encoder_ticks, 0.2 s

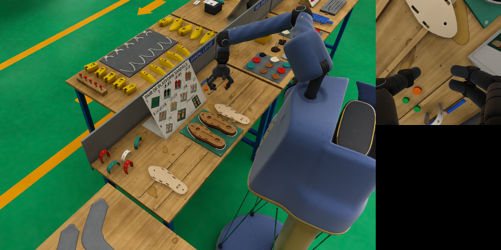R joints 94 76 -111 110 -73 -5 90, 593 -568 84, 0 1 -100, 84 54 0, 56, tips 0 -47 174, 15 31 160, -15 31 161. Torso joints 772. Base. Camera 52 930 1484, 30 -59 -74, -89 -46 0
3116,2911,780,3300,1217,1990,3077,56,0,-47,174,15,31,160,-15,31,161,772,0,0,2048

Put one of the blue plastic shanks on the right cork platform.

3112,2908,785,3226,1221,2008,3105,37,0,-35,160,15,24,160,-15,24,160,772,0,0,2048
